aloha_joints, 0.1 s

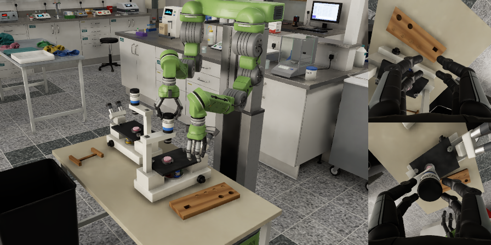R joints -38 -4 85 36 112 156 1, 442 80 374, 2 -1 -100, -87 50 -2, 50, tips 19 -33 146, 18 33 146, -18 33 146, -18 -33 146. L joints 15 -21 68 65 121 146 -44, 453 298 265, 0 0 -100, 87 50 0, 27, tips 18 21 146, 18 -22 146, -18 -22 146, -18 22 147. Torso joints 815. Base. Camera 1318 1289 976, -58 -72 -39, -78 62 2
[0.261, -0.364, 1.184, 1.137, 2.112, 2.556, -0.768, 0.21, 0.018, 0.021, 0.146, 0.018, -0.022, 0.146, -0.018, -0.022, 0.146, -0.018, 0.022, 0.147, -0.667, -0.066, 1.478, 0.624, 1.952, 2.719, 0.011, 0.39, 0.019, -0.033, 0.146, 0.018, 0.033, 0.146, -0.018, 0.033, 0.146, -0.018, -0.033, 0.146, 0.815, 0.000, 0.000, 0.000]

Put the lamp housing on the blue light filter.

[0.261, -0.364, 1.184, 1.137, 2.112, 2.555, -0.768, 0.21, 0.018, 0.021, 0.146, 0.018, -0.022, 0.146, -0.018, -0.022, 0.146, -0.018, 0.022, 0.147, -0.663, -0.047, 1.549, 0.549, 1.914, 2.762, -0.032, 0.39, 0.019, -0.033, 0.146, 0.018, 0.033, 0.146, -0.018, 0.034, 0.146, -0.018, -0.033, 0.146, 0.815, 0.000, 0.000, 0.000]
